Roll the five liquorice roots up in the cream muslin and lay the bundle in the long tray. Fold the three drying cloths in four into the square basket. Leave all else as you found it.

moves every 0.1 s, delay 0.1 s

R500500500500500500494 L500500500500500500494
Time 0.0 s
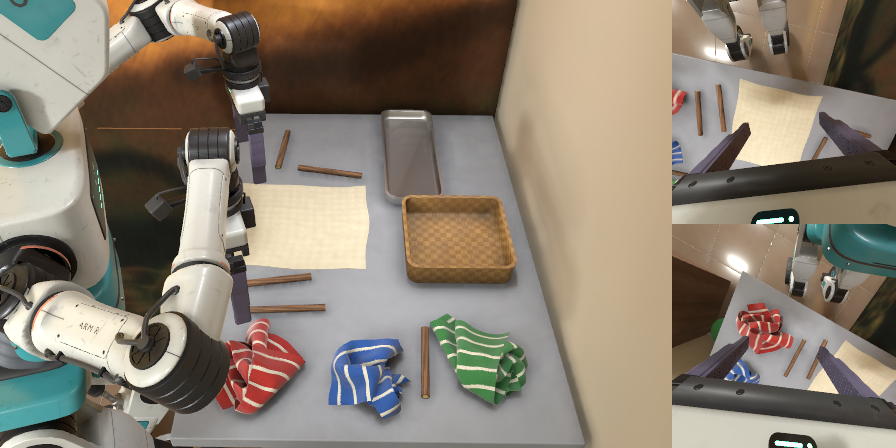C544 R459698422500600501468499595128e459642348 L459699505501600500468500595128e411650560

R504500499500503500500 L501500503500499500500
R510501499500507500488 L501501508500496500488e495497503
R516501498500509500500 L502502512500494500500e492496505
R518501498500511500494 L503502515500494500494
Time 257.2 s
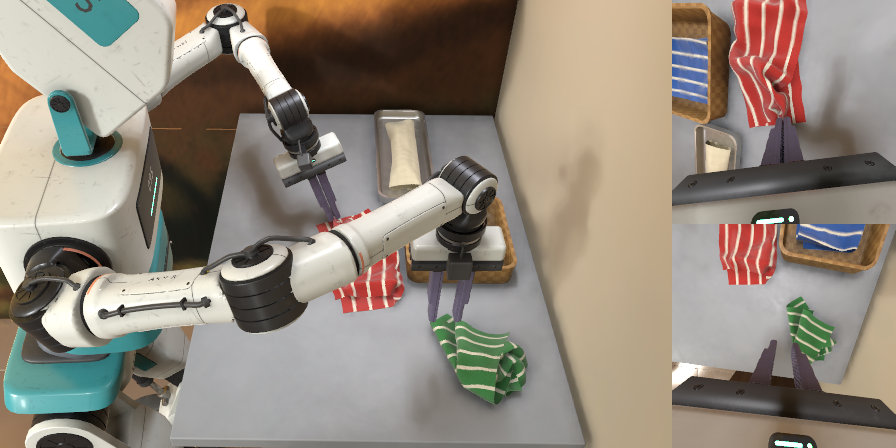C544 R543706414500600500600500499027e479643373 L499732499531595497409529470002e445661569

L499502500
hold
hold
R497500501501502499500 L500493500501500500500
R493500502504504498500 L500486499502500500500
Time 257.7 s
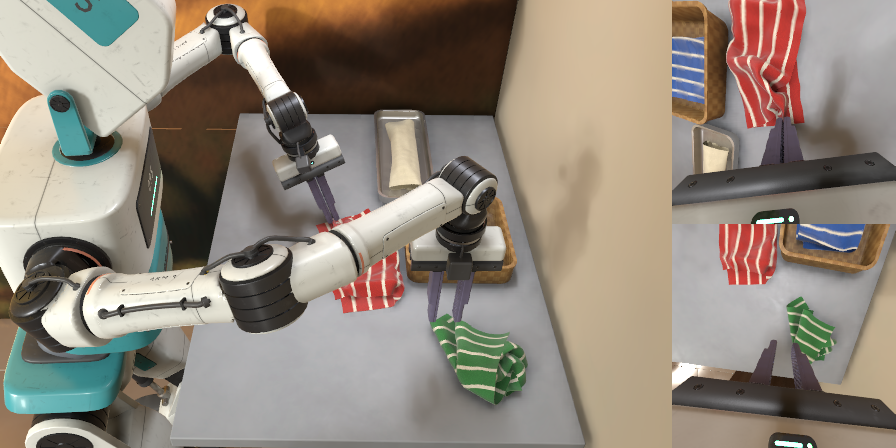C544 R543706413500600500600500499027e479643373 L499732499531595497409529470002e444662569

R490499503505504497500 L500482498503501500500
R488499503506504497500 L500481499503501500500
R488499504507504496500 L501480500504501500500
R487499504507505496503 L500478499504502500500
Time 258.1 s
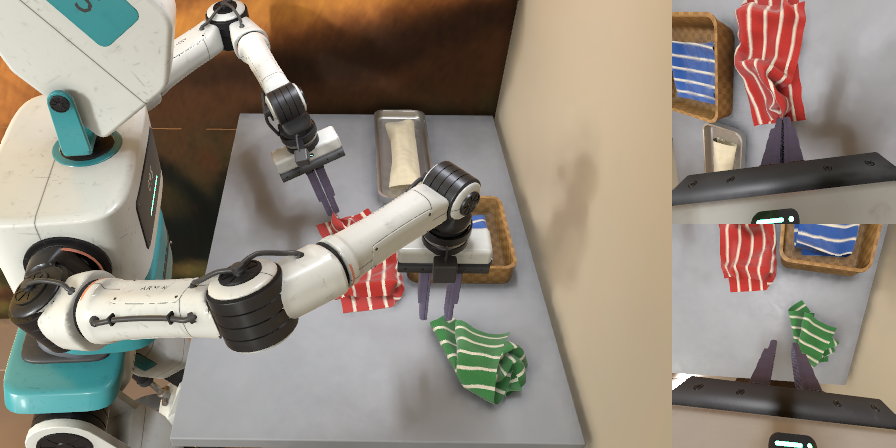C544 R539706415505600507600496493027e476641365 L499725499531595500409530472002e446658567

R486500504507505497500e488496477 L500477498504502500500
R486499505508505497500 L500477498504501500500
R485499505509505497500 L500477497505501501500
R485499504509505496500 L501477496505502501500
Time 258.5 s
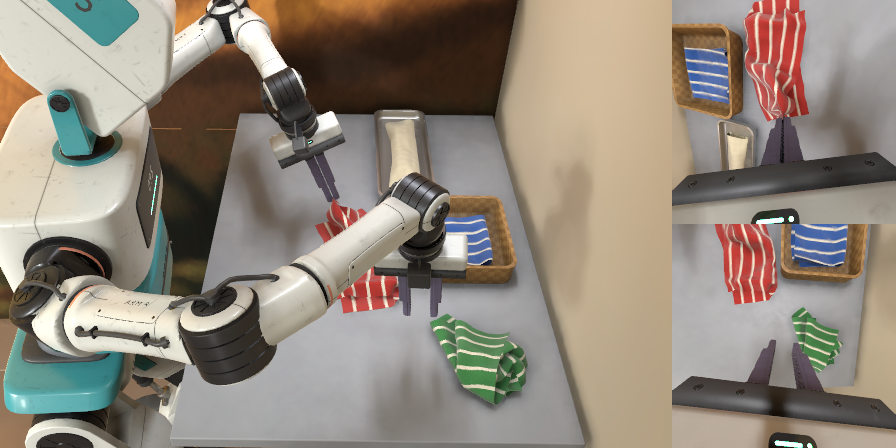C544 R533705417512598517598491485030e471640354 L499715498531595505408532476002e448653564

R484500505509505496500 L502476495505502500500
R484500505509505497500 L502475494505501500500e506481486
R484499505509505497500 L502474493505501500500
R484499505510504497500 L503474492505502500500
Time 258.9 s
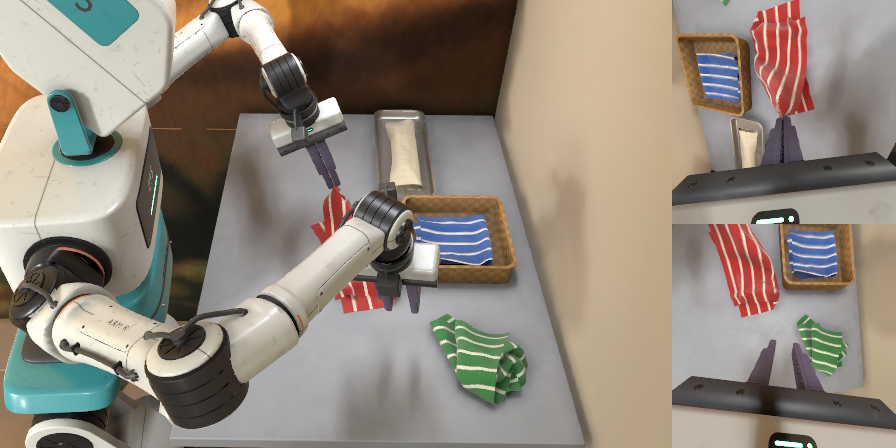C544 R526705419519594529596488476030e464642343 L499705496531595511407532481002e451646558

R483499506510504498500 L503475491505502500500
R483499505510504498500 L503475491505502501500
R483499505510503498500 L503475491505502501500
R483499506510503498503 L503475491505502500500
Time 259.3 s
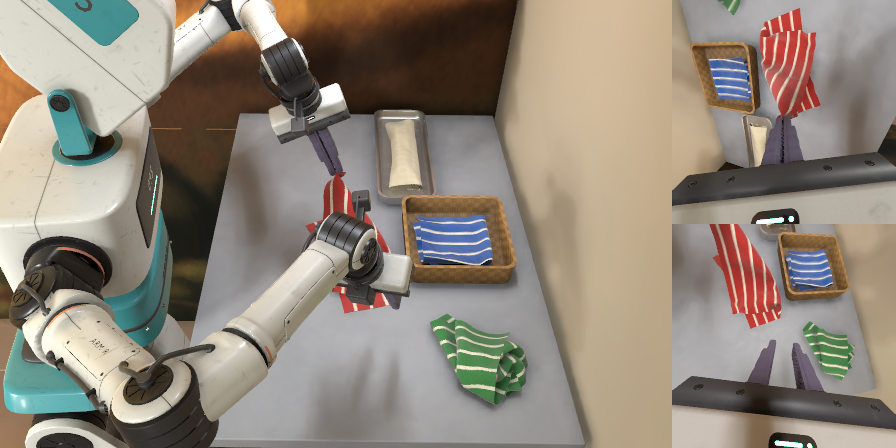C544 R518705422526587543593488467030e455647331 L501692492530594518406533486002e454637548

R483499506510503498500 L503477491505501500500e500478479
R484499505510502498500 L503477490505501500500e496473478
R484500505510502498500 L503476489505502500500e494474477
R484500505509502499500 L503476489505502501500e493475477
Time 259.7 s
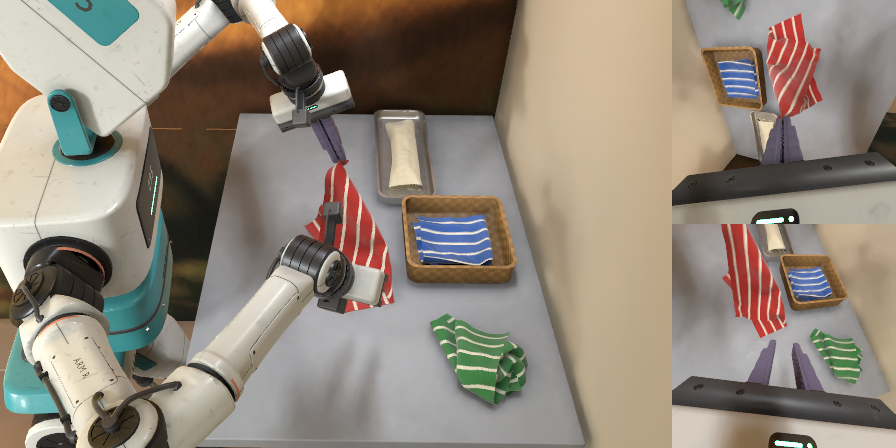C544 R512704424531579553592490462030e450651326 L502683488530592524406533490002e454629541

R485500505509501499500 L504476489504501501500e493476476
R486500504509501499500 L504476489504501500500e492478475
R487500504508501499500 L504477489504502500500e491480475
R487499504507501500500 L503477489504502500500e490481475
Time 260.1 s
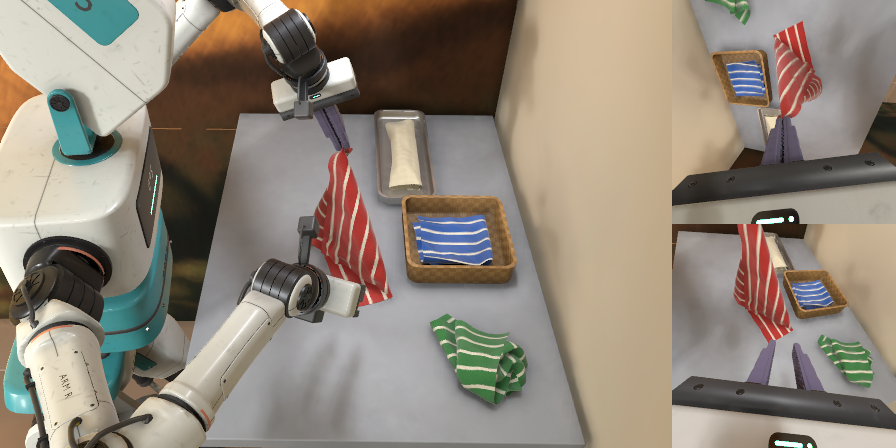C544 R505704426534571562591493458034e443656320 L503672483529591530406532495002e451619531

R488499504507500500500 L503478489503501500500e490483475
R489500504507500500500 L503480489503501500500e491486475
R490500503506500500500 L503482490503501500500e494490478
R490499503505500499503 L503483492503501500500e495492480
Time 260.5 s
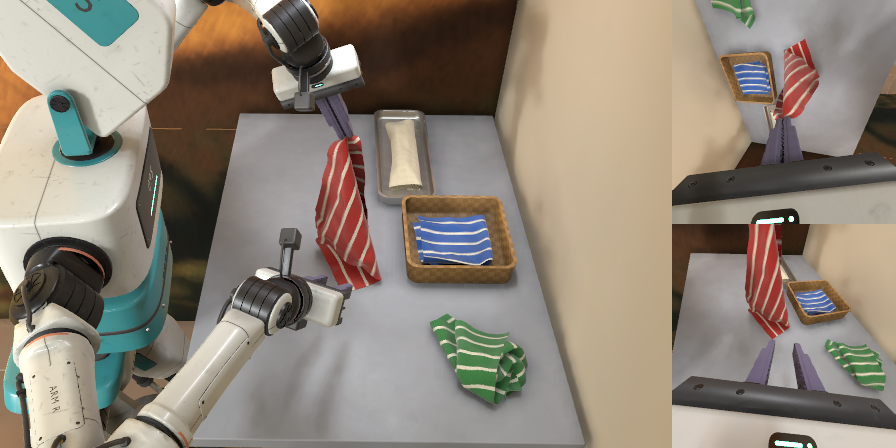C544 R500704428535563569590497457033e437660317 L505663478530589534405532498002e446612520

R492499503505500499500 L503486493503501500500e494493482
R493500503504500500500 L501489494502501501500e495495484
R496500501 L501494497e497497491
hold
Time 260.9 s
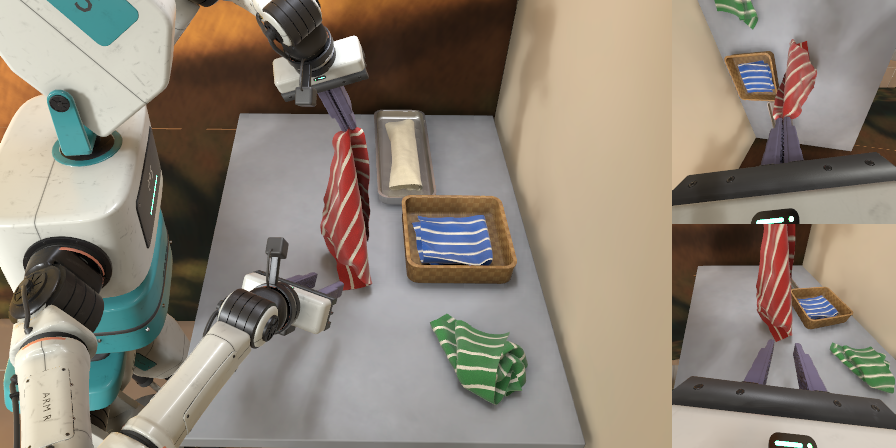C544 R496703429536558573590499456036e433663315 L506656475529588537405531501002e444609511

hold
hold
hold
hold
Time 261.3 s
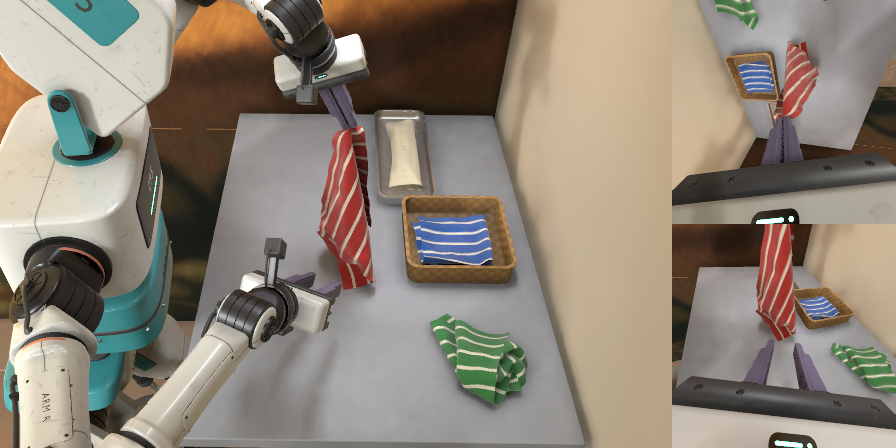C544 R496703429536558573590500456036e433663315 L506656475529588537405531501002e444609511

hold
hold
hold
hold
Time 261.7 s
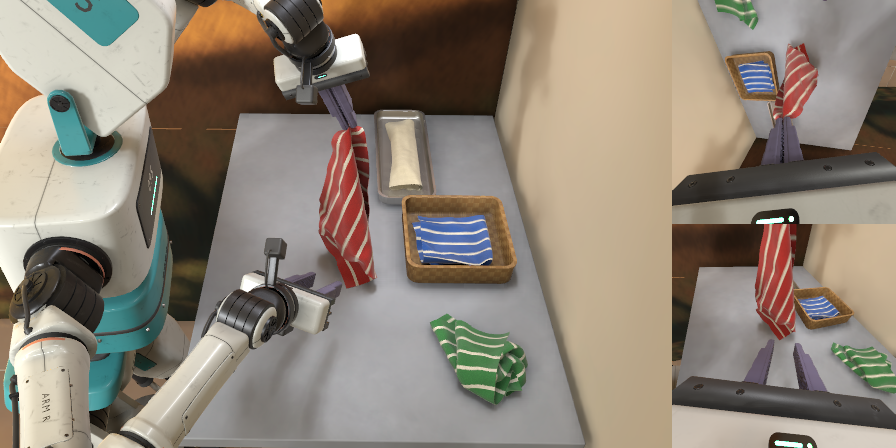C544 R496703429536558573590500456036e433663315 L506656475529588537405531501002e444609511

hold
hold
hold
hold
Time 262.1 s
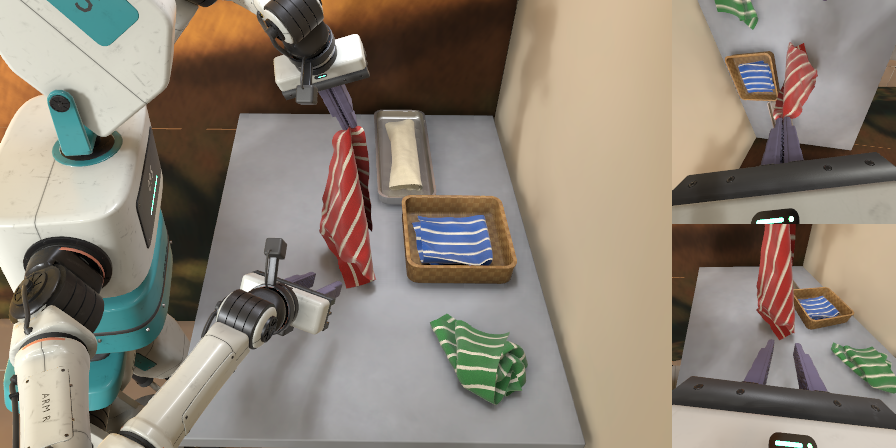C544 R496703429536558573590500456036e433663315 L506656475529588537405531501002e444609511

hold
hold
hold
hold
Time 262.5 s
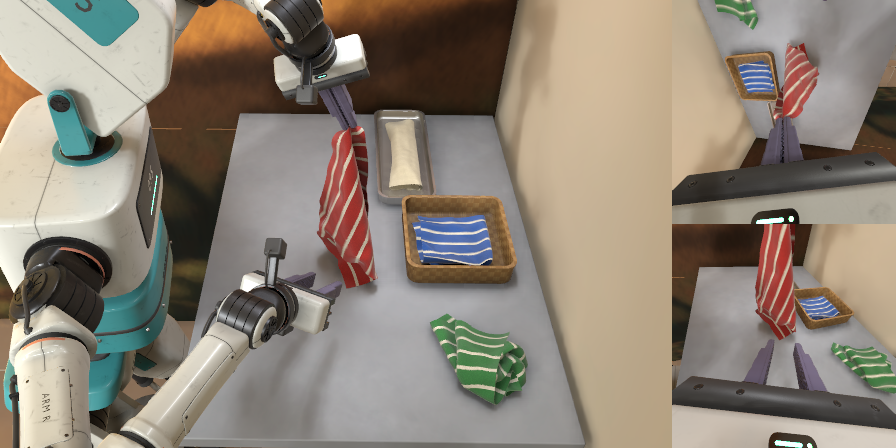C544 R496703429536558573590500456036e433663315 L506656475529588537405531501002e444609511

hold
hold
hold
hold
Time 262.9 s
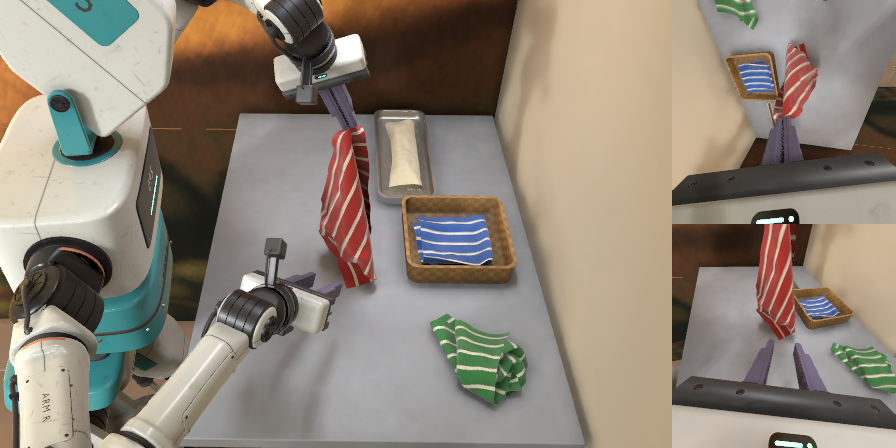C544 R496703429536558573590500456036e433663315 L506656475529588537405531501002e444609511

hold
R500500503 L500498502503501500500
R500499505 L500496504506503499500
R499499506 L501496505508504499500
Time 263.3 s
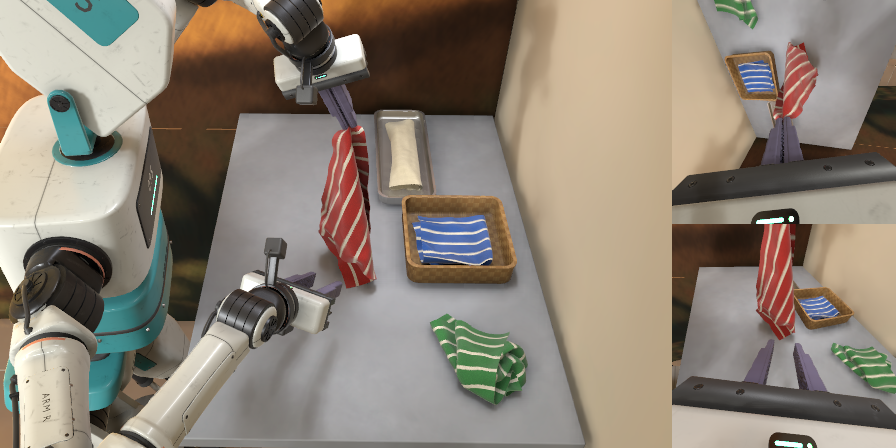C544 R496703430536558573590500456036e434663316 L506656476530587539405531503002e443608510

R499498506 L501496506508504499500e494495493
R500498507 L501495507509504500500e490493491
R500498508 L500495508510504500500e491494491
R500498508 L501495508510504500500
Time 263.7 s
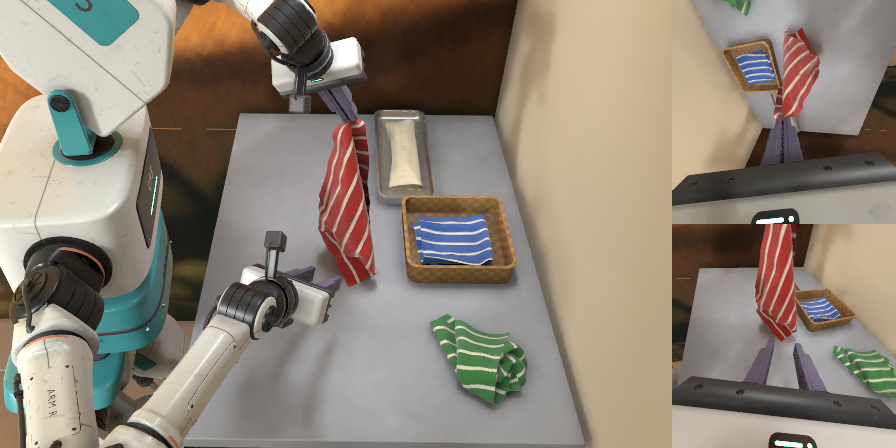C544 R496703432536558573590500456036e436661317 L506654478533582547406531512002e441606507

R499497509 L501494508510504500500
R499497509 L501494508511504501500
R499497509 L500494509512504501500
R500498509 L501494509512503501500
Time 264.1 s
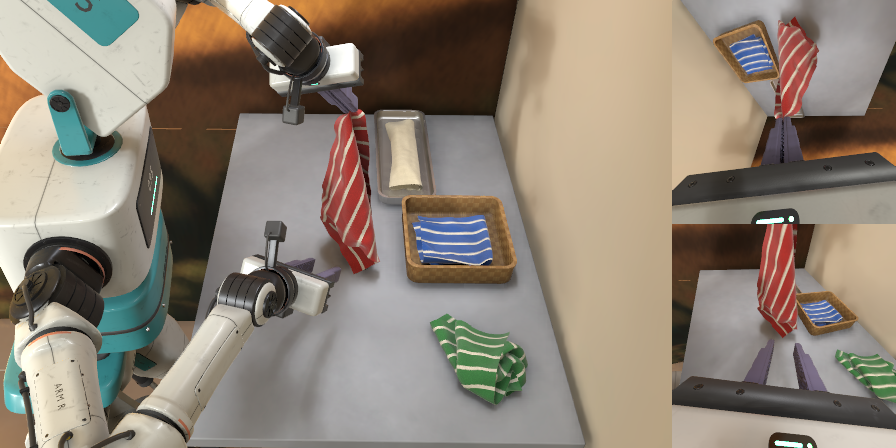C544 R495702436536558573590500457036e440659318 L506652482536574557407528522002e440606504

R500498510 L501494509512502502500
R500498509e508492505 L501494509511502502500
R499498509e507491504 L501495508511502502500
R499497509 L500494508511502502500
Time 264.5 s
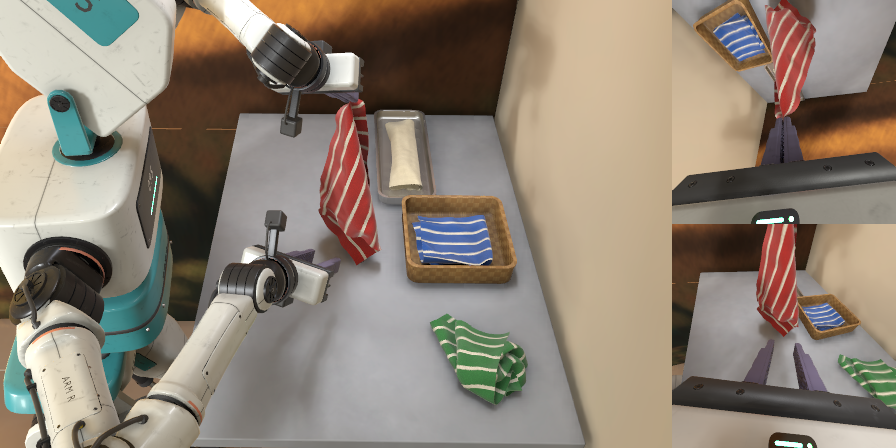C544 R495701440535558574590500457036e444656321 L507649486536563568407521530002e439606501

R499498509 L501494508511501502500
R500498509 L501495508510501502500
R500498508 L501495508510500503500
R500498507 L500495507509500503500
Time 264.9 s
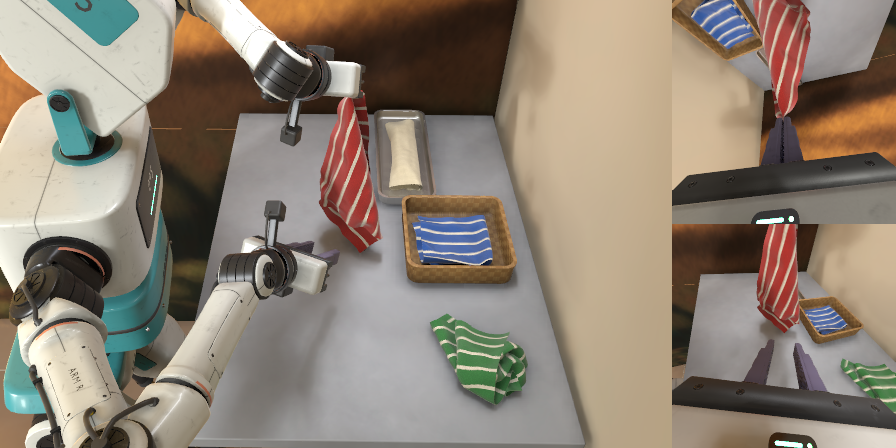C544 R495700444535558573590500457036e448654324 L507647489536553577407513535002e439606498

R500498507 L500495506508500502500
R500498507 L501496506507500502500
R499499506 L501497506507499502500
R500499504 L501497505506499502500
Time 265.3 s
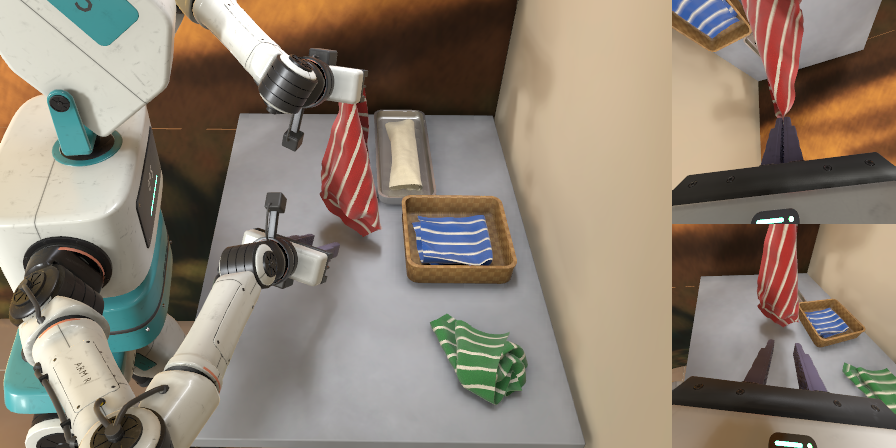C544 R495699447535558574590500457036e451652326 L507644492534544583407505536002e440607496

R500499503 L500497503504500502500
R500499503 L500499502502500501500
hold
R500500500 L500500500
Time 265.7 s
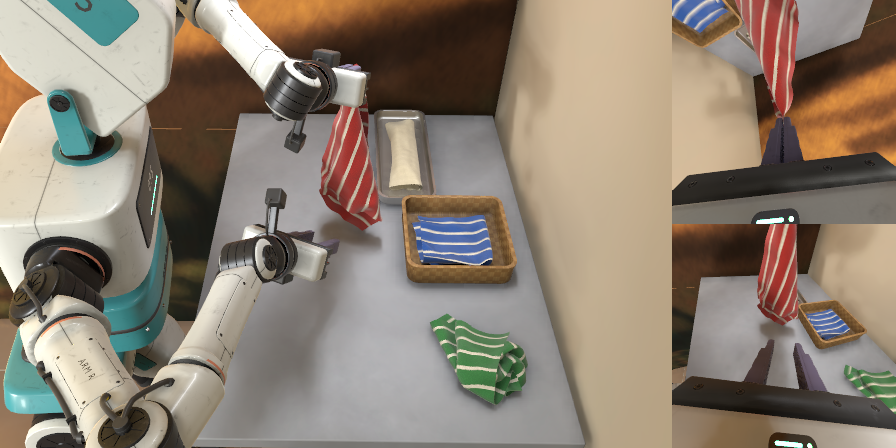C544 R495698449535558574590500457036e452651327 L508643494533539586406500535002e440607494

hold
hold
hold
hold
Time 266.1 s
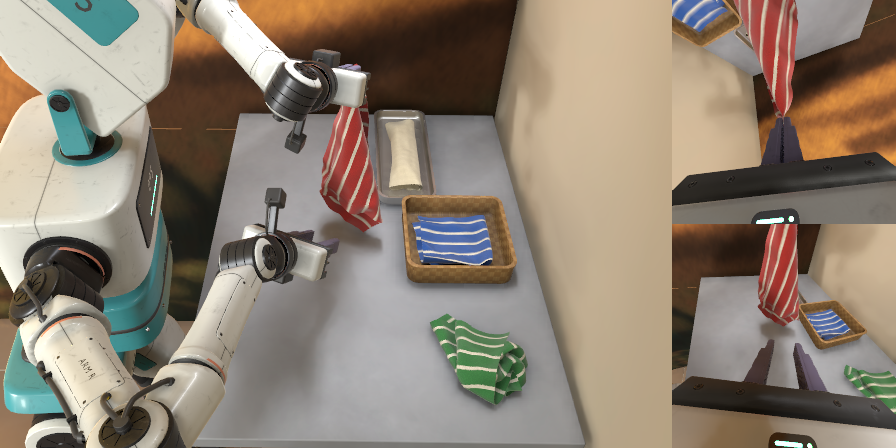C544 R495698449535558574590500457036e452651327 L508643494532539586406500535002e440607494

hold
hold
hold
hold
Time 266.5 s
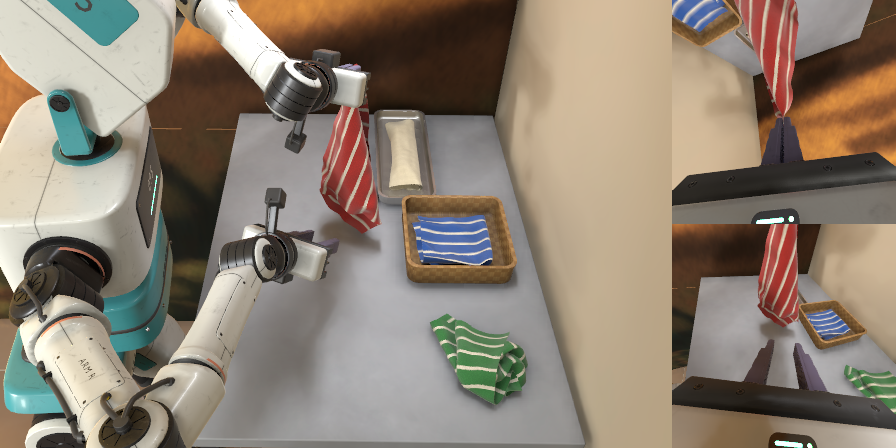C544 R495698449535558574590500457036e452651327 L508643494532539586406500535002e440607494

hold
hold
hold
hold
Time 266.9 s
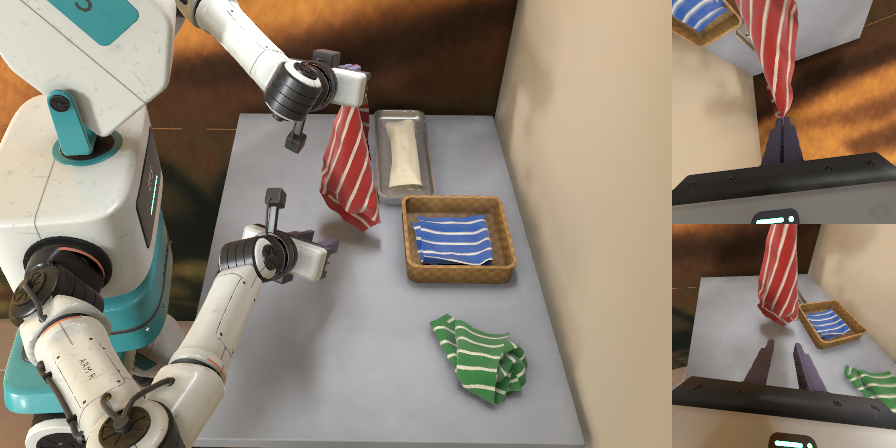C544 R495698449535558574590500457036e452651327 L508643494532539586406500535002e440607494

hold
hold
hold
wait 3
L500500500497500498500
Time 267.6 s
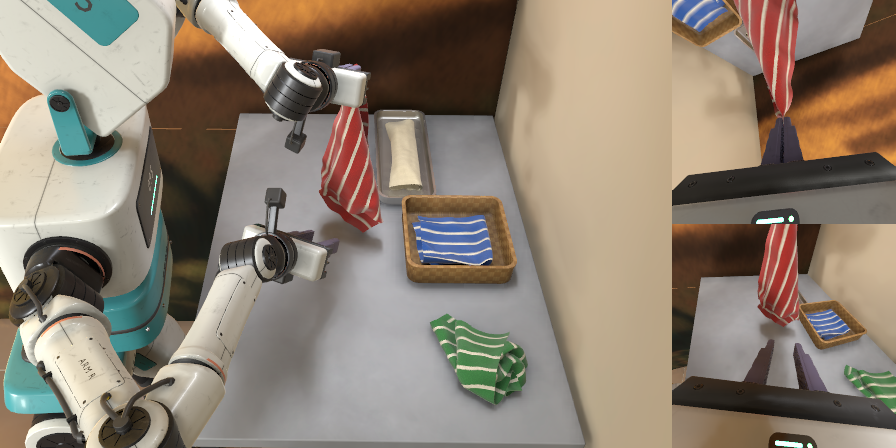C544 R495698449535558574590500457036e452651327 L508643494532539586406500535002e440607494

L500501499494500496500
L500501500492499494500
L501501500491499494500
L501500499490499494500
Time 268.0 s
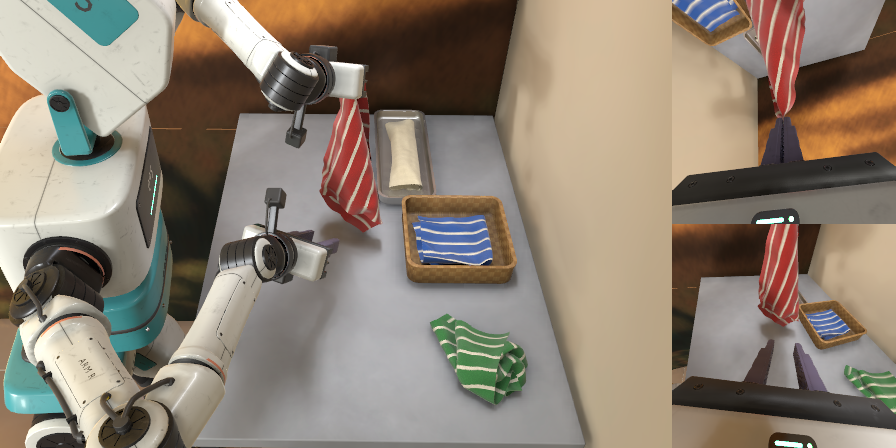C544 R495698449535558574590500457036e452651327 L508644494535545582406510534002e439606497

L500500499489499494500e494495510
L500501500488498494500
L500501500488497493500
L501501499488496493500
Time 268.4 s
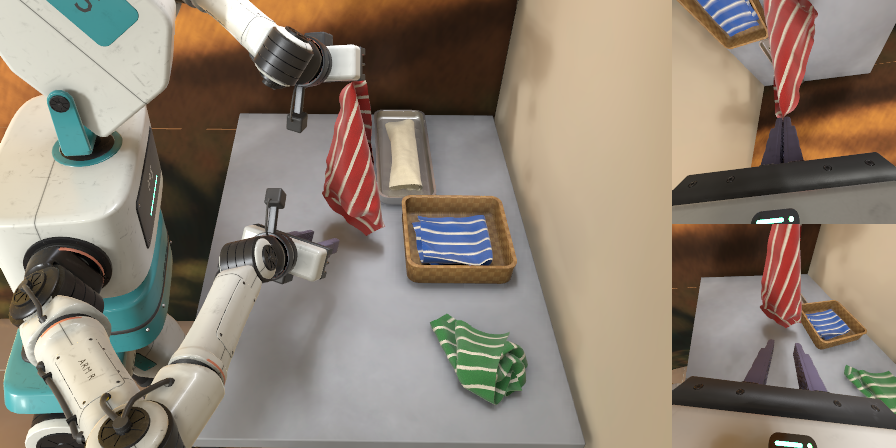C544 R495698449535558574590500457036e452652327 L508644493537555575407524529002e437604502

L501501499487496494500
L501501499487495494500
L500501500487494494500
L501501499487494494500
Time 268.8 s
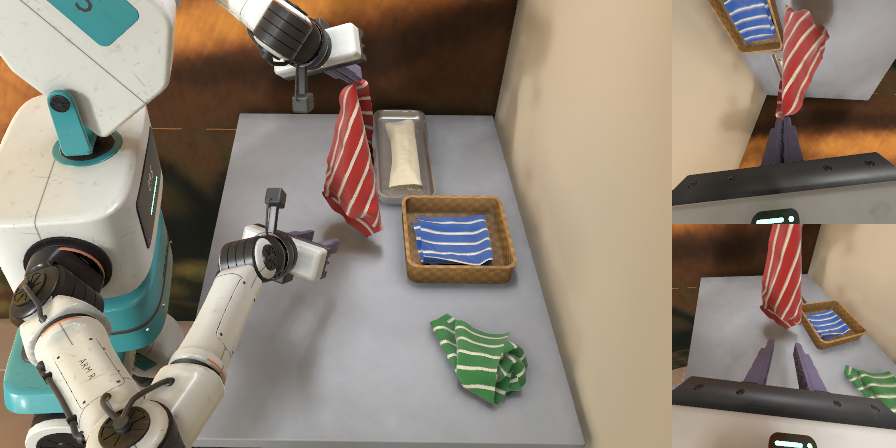C544 R495698449535558574590500457036e452652327 L508645493538565566409537516002e436604507

L501501499488493494500
L500501499489492494500
L500501499489491494500
L501501499489490495500
